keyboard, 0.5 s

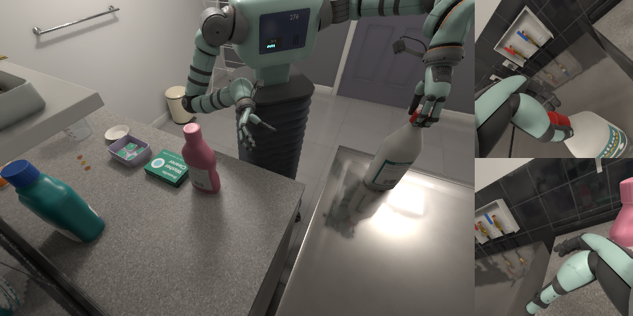R 51 440 508, 68 38 -63, -68 0 -73, 81, tips 13 -11 103, 18 88 105, 3 90 105. L 401 333 433, 0 100 0, 21 0 98, 33, tips 12 -12 104, 17 -57 105, 3 -59 105. Camera 644, -4 72 70, 100 6 0

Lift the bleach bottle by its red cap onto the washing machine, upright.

L> z24 thumb 1 8 0 index 0 -15 0 middle 0 -14 0
